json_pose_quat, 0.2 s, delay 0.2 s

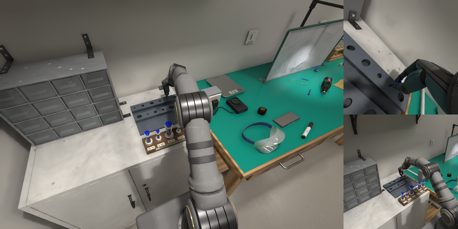R 655 -129 53, 0 0 -100, 100 -1 0, 0, tips 13 31 104, 15 44 105, 5 36 60. Base. Head -24 46. Camera 14 126 603, 63 -28 -72, -41 -91 0
{"arm": {"position": [0.655, -0.129, 0.053], "rotation": [0.001, 0.711, 0.703, 0.000], "gripper": 0.000, "thumb": [0.013, 0.031, 0.104], "index": [0.015, 0.044, 0.105], "middle": [0.005, 0.036, 0.060]}, "base": [0.000, 0.000, 0.000], "head": [-0.420, 0.803]}

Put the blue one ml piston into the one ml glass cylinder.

{"arm": {"position": [0.655, -0.129, 0.057], "thumb": [0.014, 0.036, 0.103], "index": [0.015, 0.039, 0.104], "middle": [0.005, 0.036, 0.057]}}
